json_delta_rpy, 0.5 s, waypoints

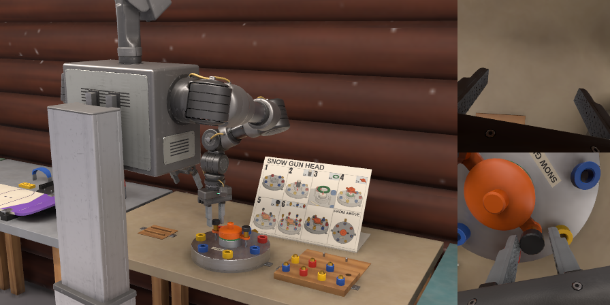R 410 9 114, 0 0 -100, -96 30 0, 37. L 548 261 174, 47 0 -88, 0 -100 0, 110. Base. Camera -961 -1136 788, 76 60 -23, 62 -79 -1

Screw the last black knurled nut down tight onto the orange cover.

{"right": {"position": {"x": 0.3, "y": 0.2, "z": 0.4}, "rotation": {"roll": 0.1, "pitch": 0.2, "yaw": 63.7}}, "left": {"position": {"x": -0.1, "y": -0.1, "z": -0.1}}}
